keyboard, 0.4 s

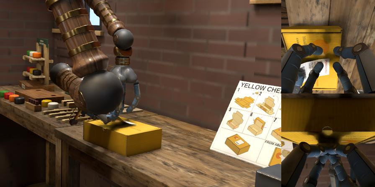R -93 329 1482, 59 59 55, -17 -57 80, 3, tips 0 -12 175, 11 0 176, 0 11 177, -10 0 177. L -69 323 1592, -1 100 0, 4 0 100, 43, tips 0 32 179, 32 0 179, 0 -31 179, -32 0 179. Base. Camera 452, 1 16 99, 100 -4 0

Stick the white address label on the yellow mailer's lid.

R> a4 f12 s5 x3 L> d39 f16 s40
